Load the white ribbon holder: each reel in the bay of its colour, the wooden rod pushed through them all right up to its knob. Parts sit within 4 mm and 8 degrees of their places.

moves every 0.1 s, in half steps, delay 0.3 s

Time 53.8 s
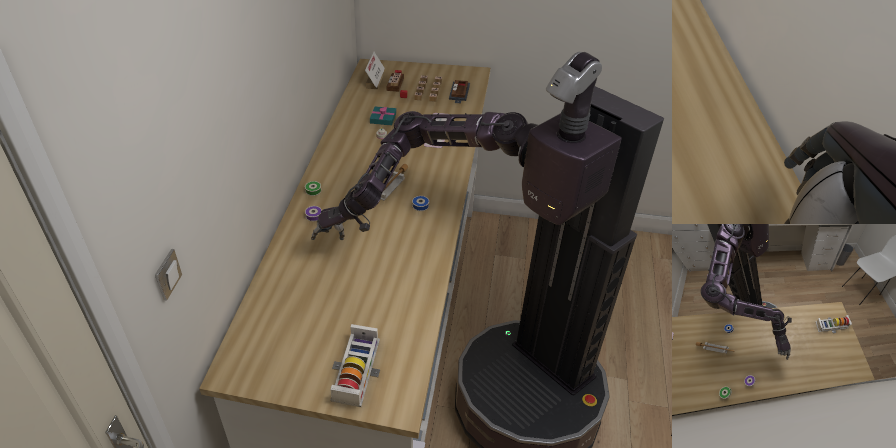C542 R473841615484597520402486490050t513497605i513581606m506536562r492534555l482533550e539783663

R482502607525494504500
R482504607526492502500
R482506607526492502500
R481508605526494502500
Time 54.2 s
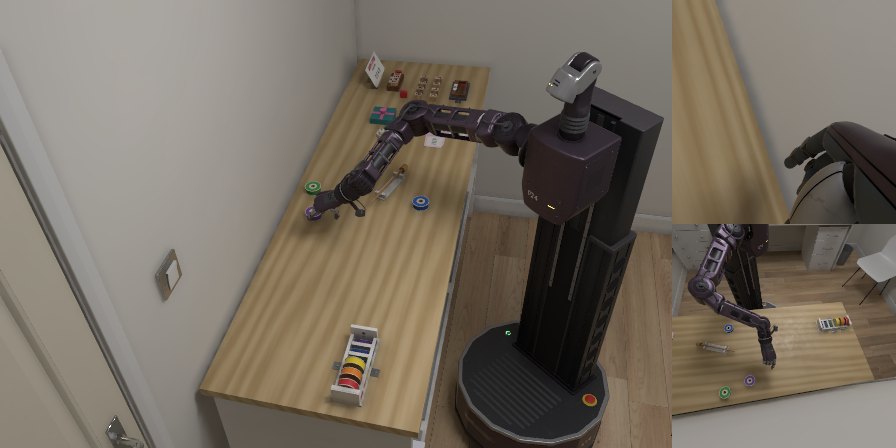C542 R468841638482592535402487483050t513497605i513581606m506536562r492534555l482533550e543779671

R481510606525494504500
R481512605528494503500
R483514606530492504500
R484518604530492504500
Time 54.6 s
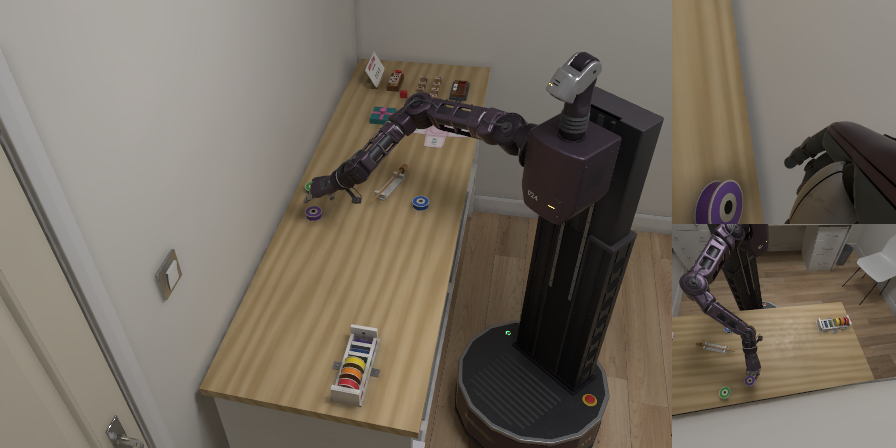C542 R464843661479584551404490476050t513497605i513581606m506536562r492534555l482533550e547776676

R485522598530492504500
R486528587530492502500
R489532566530492504500
R495534538523494503500e487534471
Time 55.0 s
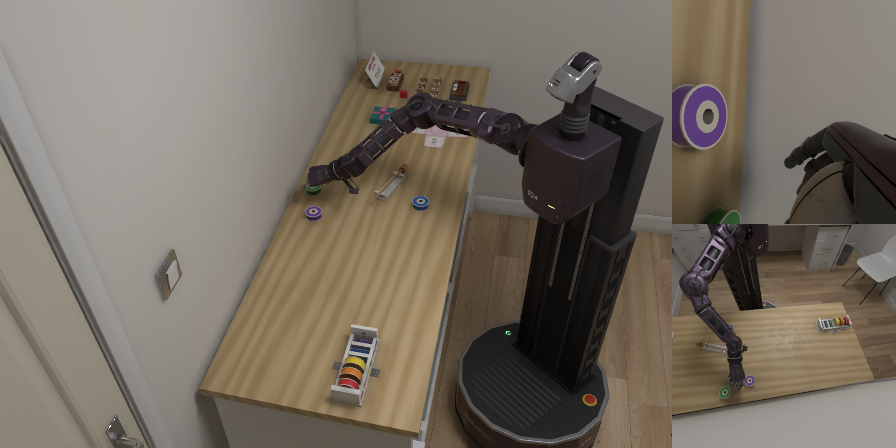C542 R460846684474571565405494469050t513497605i513581606m506536562r492534555l482533550e548777677

R498526517517496502500e490526475
hold
R503502499
hold
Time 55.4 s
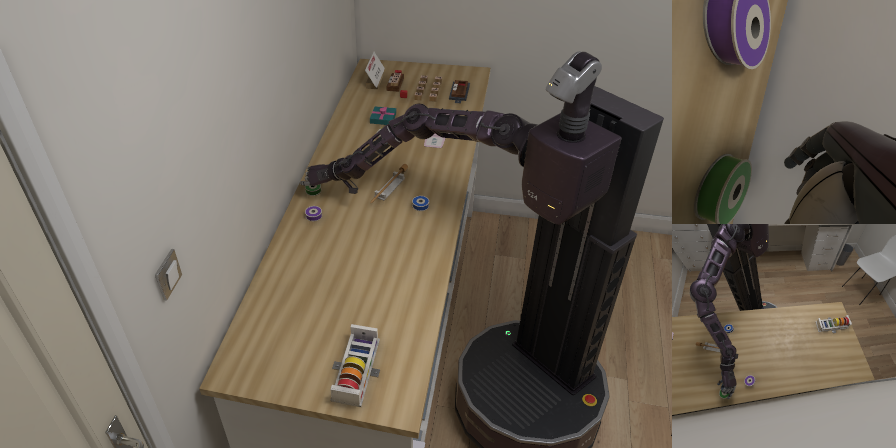C542 R458852697470558576407499463050t513497605i513581606m506536562r492534555l482533550e547784673

hold
hold
R502520496
R503540495
R503548495
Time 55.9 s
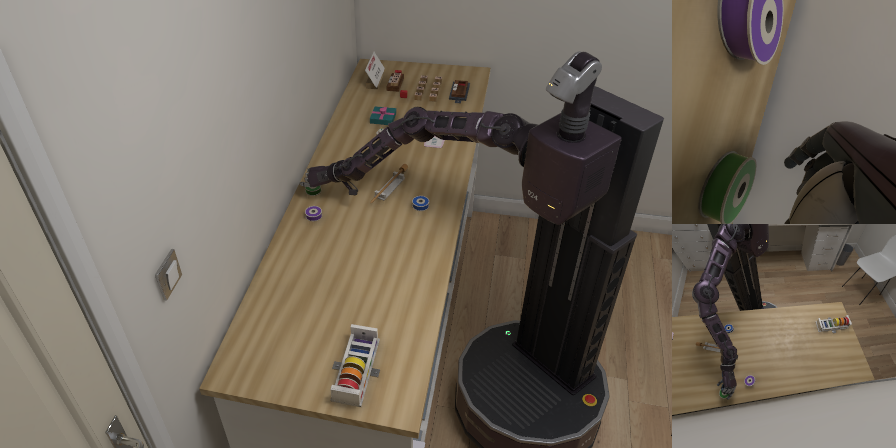C542 R458853697469556577407500463050t513497605i513581606m506536562r492534555l482533550e546785672

R502540496500502500500
R504522497
R504506497
hold
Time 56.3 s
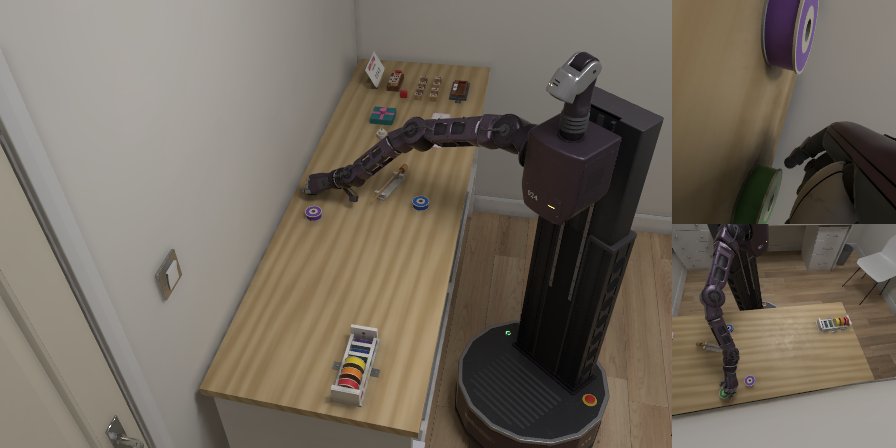C542 R458861697469556577407500463050t513497605i513581606m506536562r492534555l482533550e545791668

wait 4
R503496499
hold
hold
hold
Rt500511500i500489500
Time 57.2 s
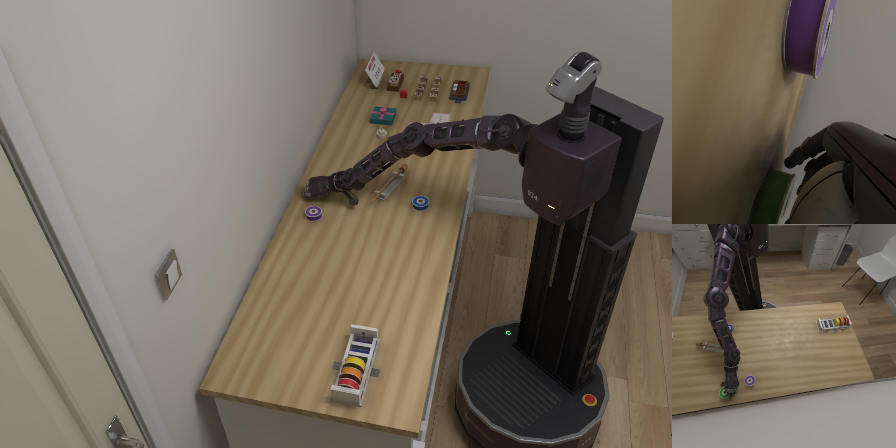C542 R458863697470556577407500464050t513497605i513581606m506536562r492534555l482533550e545794665

hold
Rt500510499i500490499
Rt500502500i500497500
hold
Rt500506500i501493500m500500499r500500499l501500499
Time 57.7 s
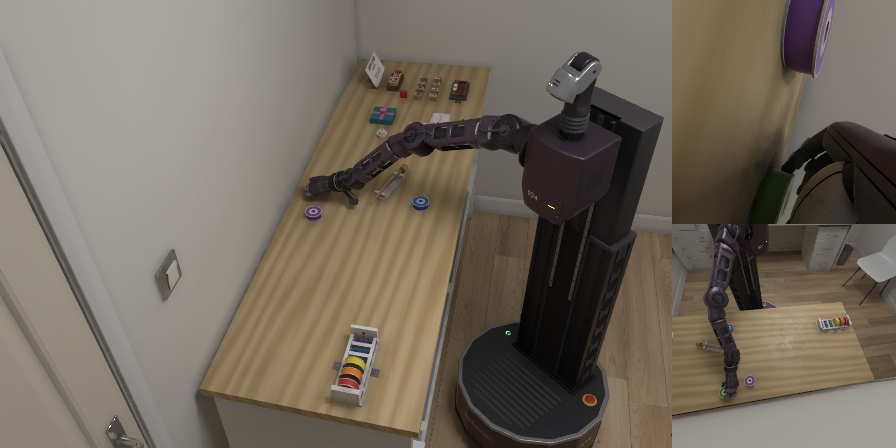C542 R458863697470556577407500464035t513506605i513571606m506536562r492534555l482533550e545794665

Rt500513499i501487499m500500497r500500497l501500498
Rt500515499i501486499
R501486498t501516498i501484498m500500497l501500498
R501464498m500500497r500500498l500500498
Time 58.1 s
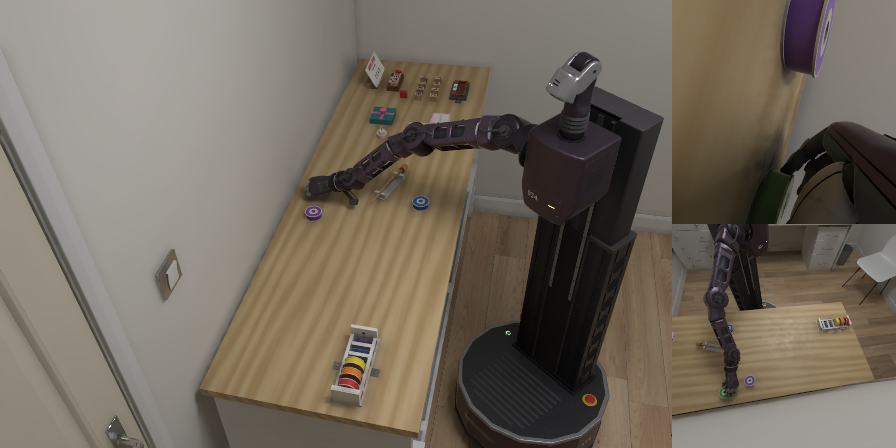C542 R458863697470556577407500464033t513507605i513569606m506536561r492534555l482533549e545794665

R504448482491502500500r500500498
R511444456480508499500m500500497r500500498l500500498
R518448428474510498500
R521454408472510497500m500500498r500500498l500501498
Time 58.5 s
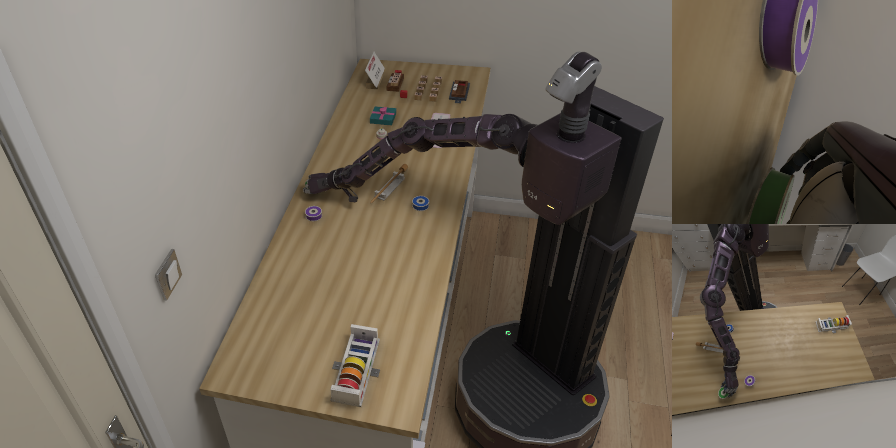C542 R458858697470556577407500464032t513508605i513569606m506536557r492533552l482533547e545791668

R521462399474510498500
R520468396477510497500m500501498r500501498l500501498
R521472394477508497500
R522476393479508498500
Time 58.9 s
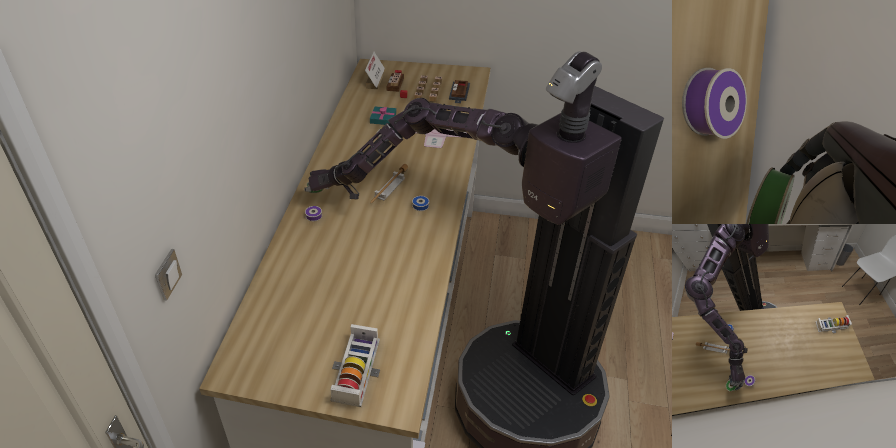C542 R462849681475570567405495471032t513508605i513569606m506536555r492533550l482533545e547780675

R522478393479508498500
R520478392479508498500r500501499l500501499
R521480394480508499500
R521480394480508499500e479510470
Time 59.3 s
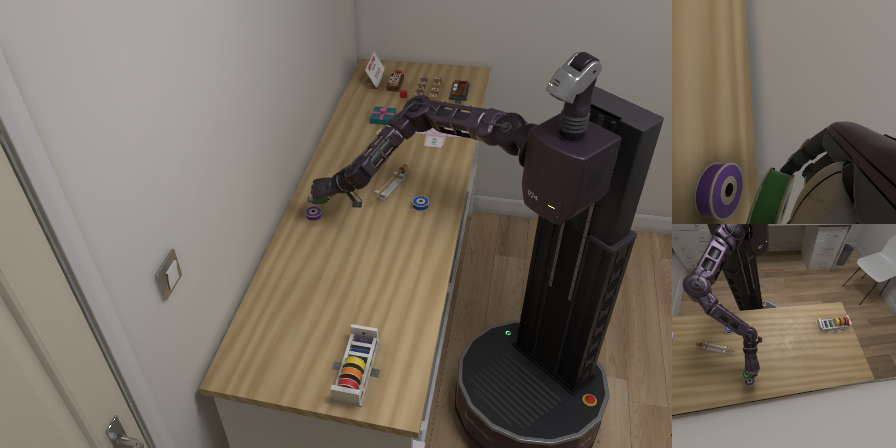C542 R466844659480580556403492478032t513508605i513569606m506537553r492534548l482534543e546778675

R522482393480508499500e476508463
R522484393480506499500r499501499
R524486394481506497500
R524486394481508497500
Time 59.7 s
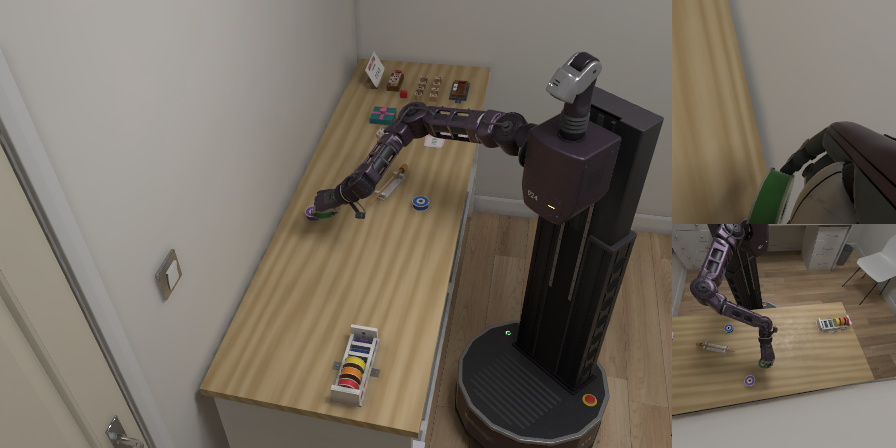C542 R470840636484588545402489485032t513508605i513569606m506537553r492535547l482535542e543780670

R524486394480508499500
R522486393480506499500e478516445
R524488394480506499500e471490437
R523488395480508499500e469470433
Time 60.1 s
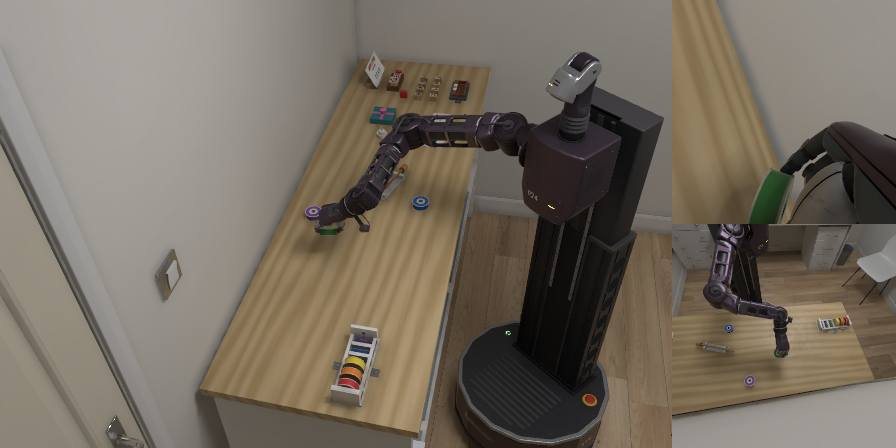C542 R474837614487594533401489492032t513508605i513569606m506537553r491536547l482535542e538783660

R524488394480508499500e469462427
R524490394481508497500e476472423
R522492393480506499500e483484422
R524494394479506498500e488484425
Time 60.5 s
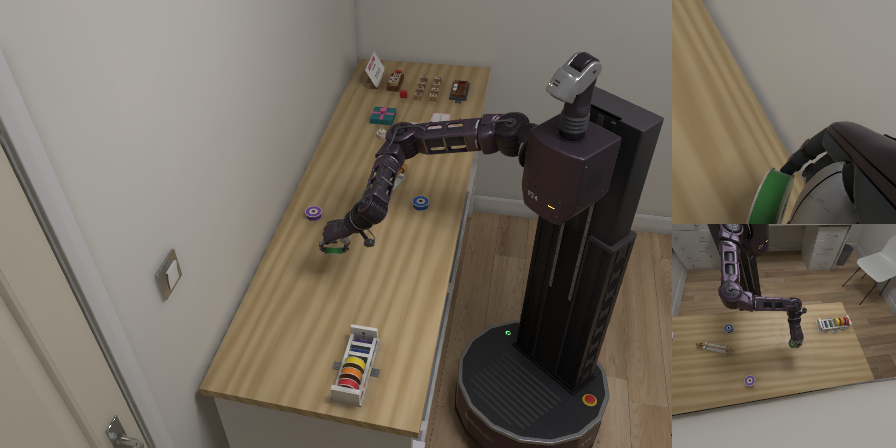C542 R479835591489597520401489499032t513508605i513569606m506537553r491536547l482535542e532782647

R525494392479508498500e492478418
R526494394480508499500e496474418
R525496392479508498500e501470409
R524500394479508498500e508470412
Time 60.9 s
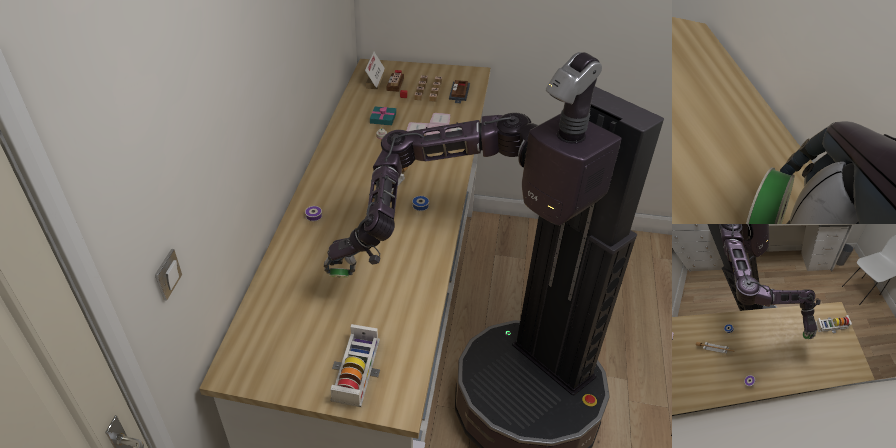C542 R483834568491599506401490505032t513508605i513569606m506537553r491536547l482535542e528777631

R523500395478508500500e514484413
R526504394478508500500e521502417
R525510396476508499500
R525516396472510497500
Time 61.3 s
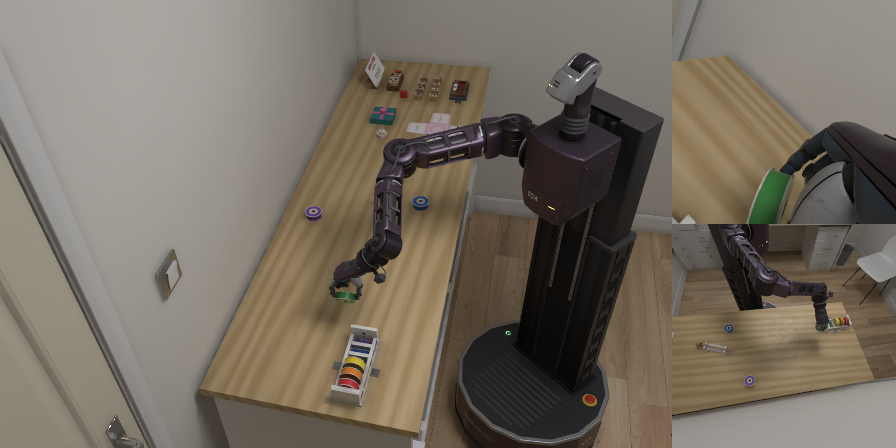C542 R487834545491599492401492513032t513508605i513569606m506537553r491536547l482535542e527772612

R523526409472510497500
R519538431473510500500
R512546459478508500500
R506546483
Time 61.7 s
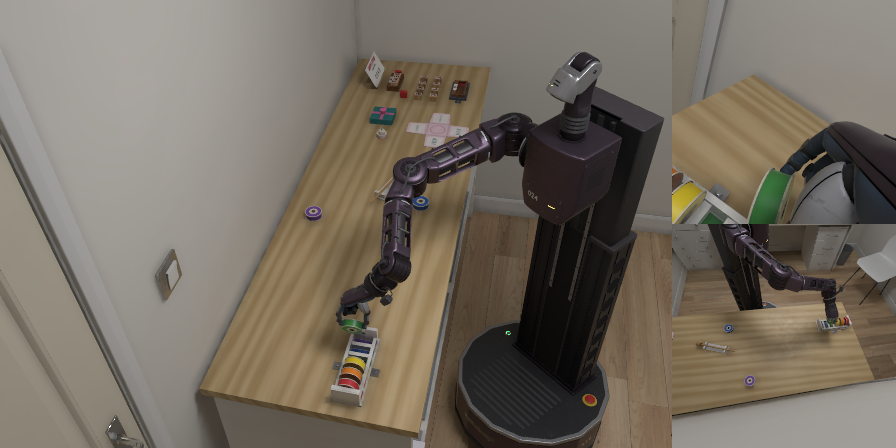C542 R492837523492596475402497520032t513508605i513569606m506537553r491536547l482535542e533775595

R501534498
R502516501
R502502501
hold
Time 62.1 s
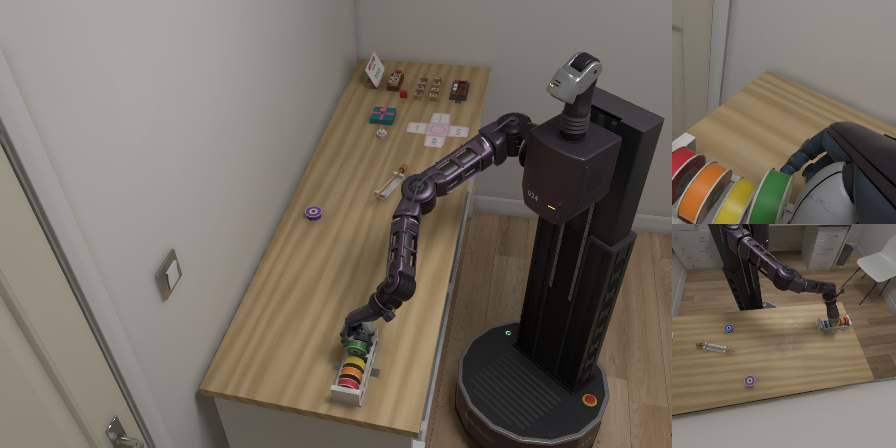C542 R493846515491593464403500525032t513508605i513569606m506537553r491536547l482535542e538783588

hold
hold
hold
R504500502
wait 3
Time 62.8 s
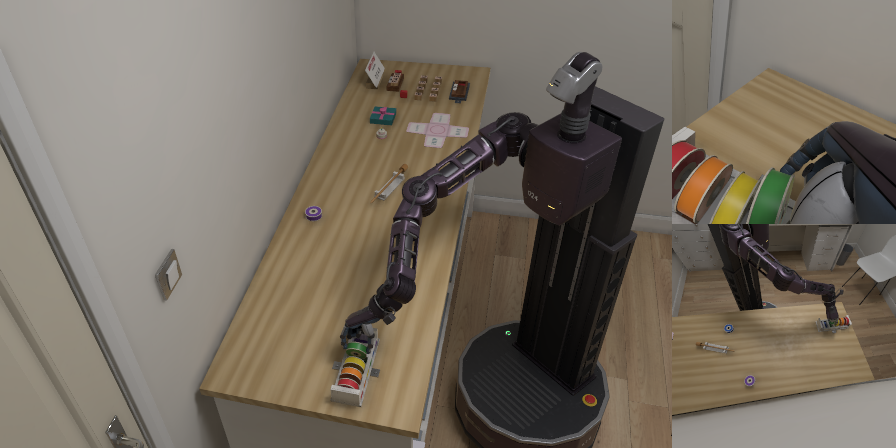C542 R493847515491593464403500525032t513508605i513569606m506537553r491536547l482535542e539785587

R501506498504500500500
R499512497507502499500
R500514496507502499500
R502510496505500498500
R502508496497500501500
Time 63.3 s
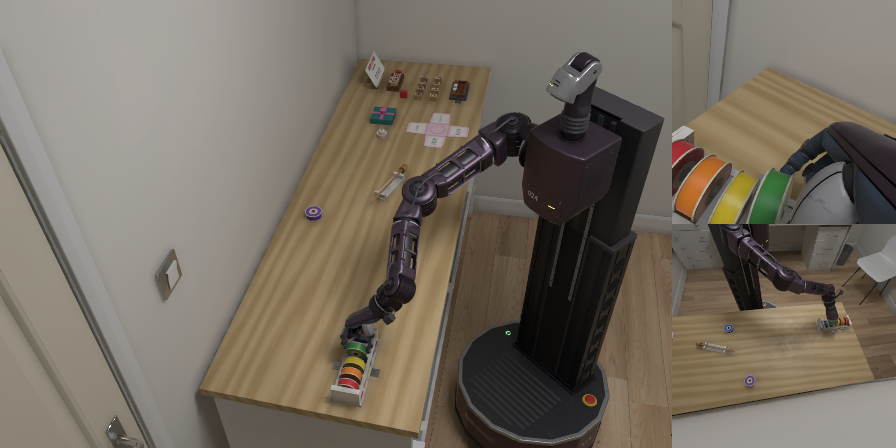C542 R493848515491593465403500525032t513508605i513569606m506537553r491536547l482535542e539785587

R501506498489500504500
R503508504482500505500
R504512509477500506500
R505516512477500506500
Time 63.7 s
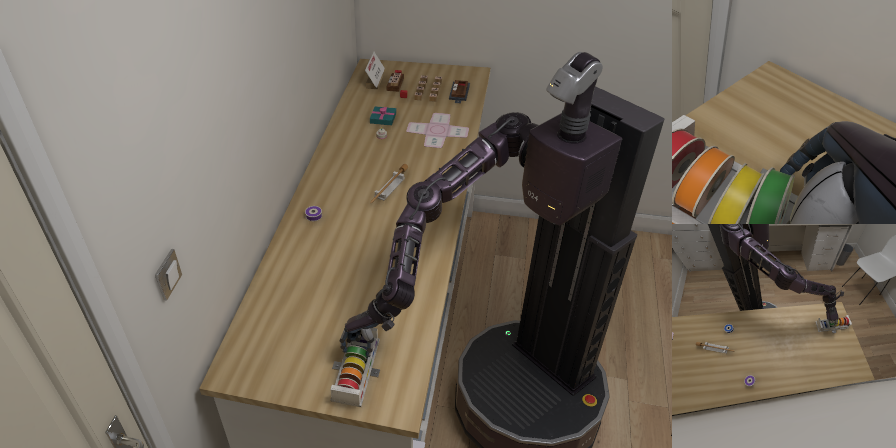C542 R493850515491594467403500525032t513508605i513569606m506537553r491536547l482535542e541787584

R505516512482500505500
R504510506490500502500
hold
hold
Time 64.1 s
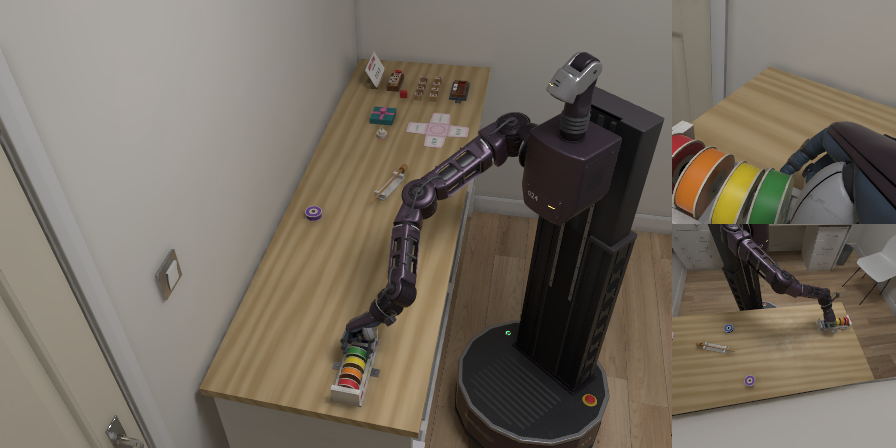C542 R493853516488588454403500525032t513508605i513569606m506537553r491536547l482535542e539790590

R503498499
Rt500512499i501488498
Rt500504500i500496500
Rt500499500i500501500
Rt500497500i500503500
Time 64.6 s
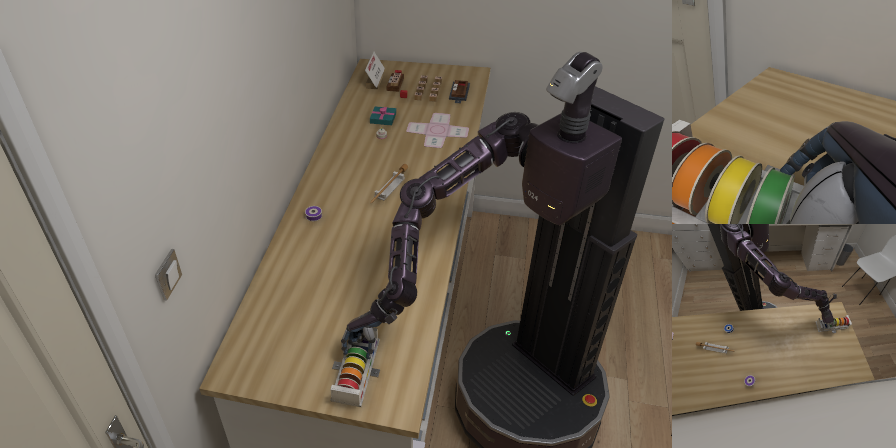C542 R493854516487586450403500525032t513508604i513569606m506537553r491536547l482535542e538791593

Rt500495500i500505500
Rt500489500i500511500m500499504r500499503l501498502
Rt500492500i500509500m500500505l500498505
Rm500500505r500499506l500499503
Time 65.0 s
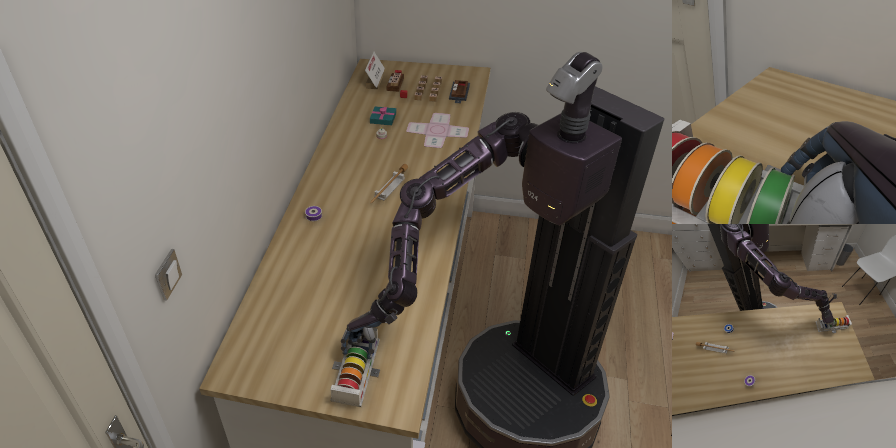C542 R493854516487586450403500525036t513506605i513572605m506537553r491536547l482535542e538791592

Rm500500505r500499503l500500505
Rm500499504r500500502
R503496499m500500503r500500502
R503482499
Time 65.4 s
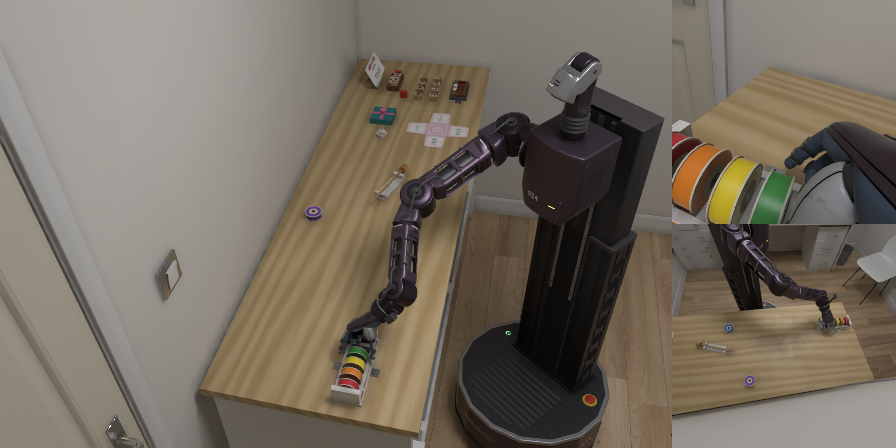C542 R493854516487586450403500525050t513497605i513581605m506537558r491534551l481533546e538791592

R503464499r500500502
R502448501e483466512
R504442500r500500501
R502442501
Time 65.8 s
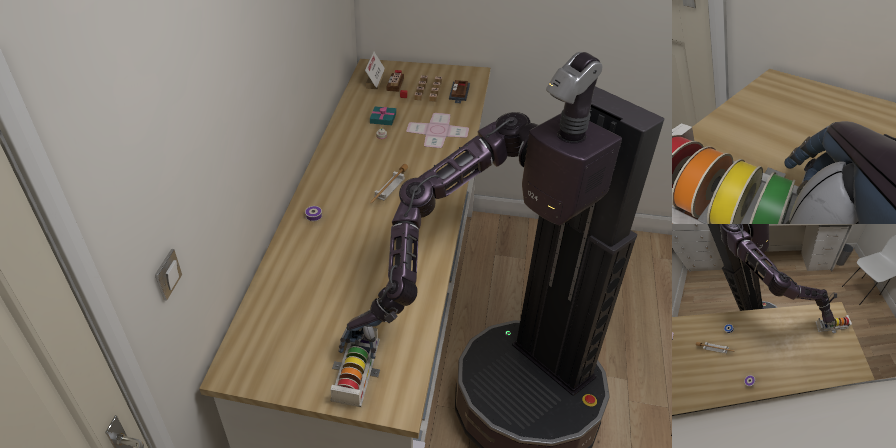C542 R493852516487586450403500525050t513497605i513581605m506537562r491534554l482533549e538790593

R503448499
R503468499
hold
hold
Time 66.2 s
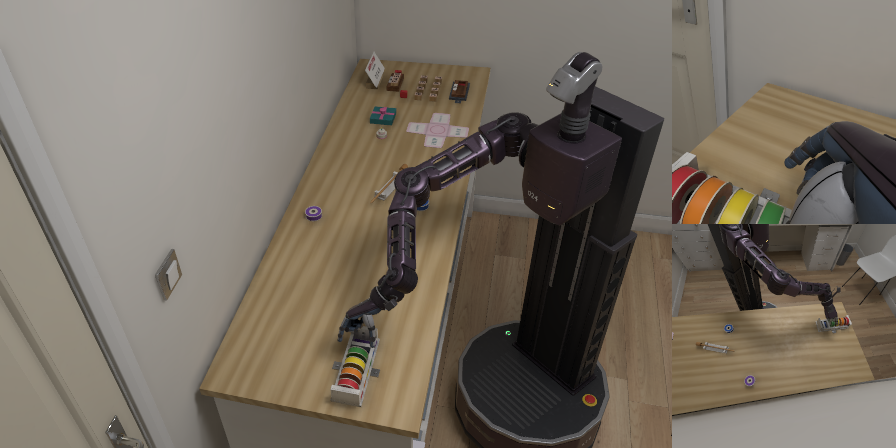C542 R493841516487586450403500525050t513497605i513581605m506537562r491534555l482533549e534784595

hold
R503498499
hold
B500502497
B502509488
B504519475
B506529461
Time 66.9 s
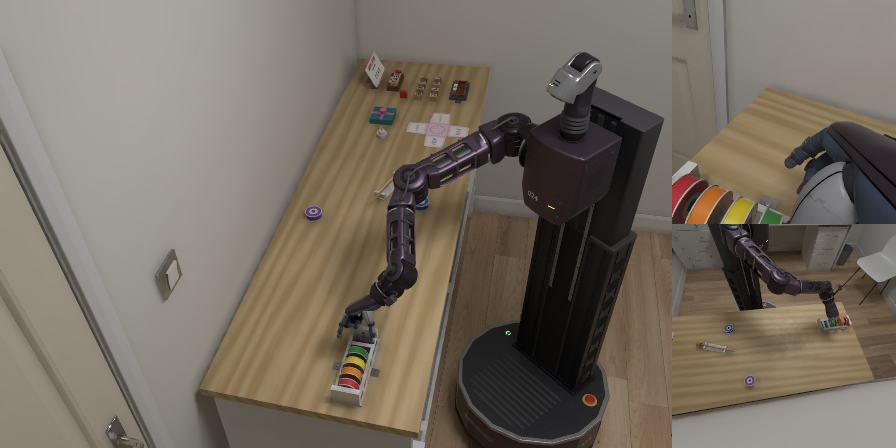C542 R493838516487586450403500525050t513497605i513581605m506537562r491534555l482533549e533782596

B507538450
B509545441
B511551432
B513554427
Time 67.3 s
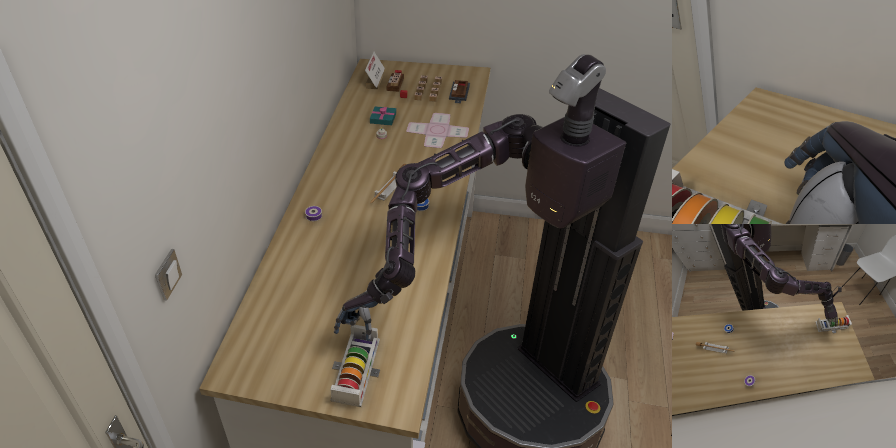C542 R490838520484586451405500532050t513497605i513581605m506537562r491534555l482533549e536782597

B514556423
B513556423
B513555425
B512552429
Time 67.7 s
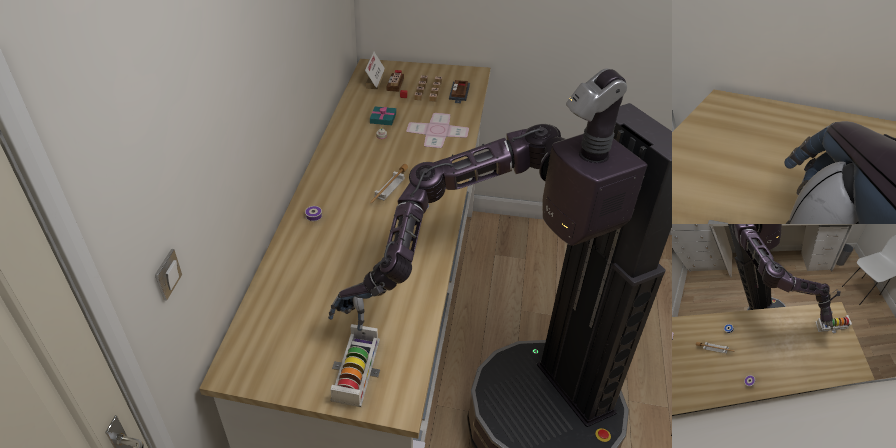C542 R486838531474586455413500550050t513497605i513581605m506537562r491534555l482533549e545782597

B511547437
B509541445
B506532457
B504523468
